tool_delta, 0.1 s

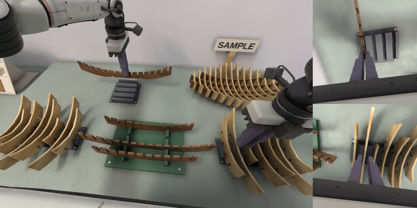R 269 379 155, 0 100 0, 100 0 -9, 17. L -143 382 496, 0 100 1, -9 1 -100, 5. Base. Camera 466, 0 78 63, 100 0 0

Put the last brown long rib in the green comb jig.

R500500500500500500500 L508517460500500500495 B500500500
